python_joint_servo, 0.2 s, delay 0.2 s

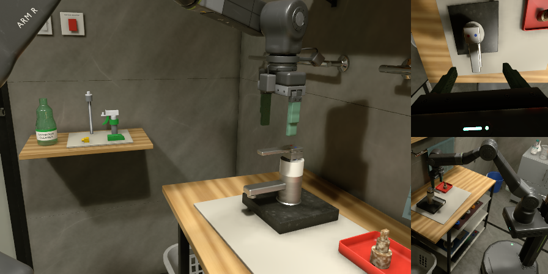R joints 21 55 48 0 76 17, 661 -296 239, 1 0 -100, -61 -79 -1, 89. Torso joints 488. Camera -60 -506 410, 85 46 -26, 48 -88 1
arm.servo_j([0.362, 0.962, 0.839, 0.008, 1.332, 0.292])
arm.gripper.move(0.089)
torso.move(0.488)

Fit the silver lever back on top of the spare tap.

arm.servo_j([0.354, 0.883, 0.960, 0.001, 1.297, 0.301])
arm.gripper.move(0.110)
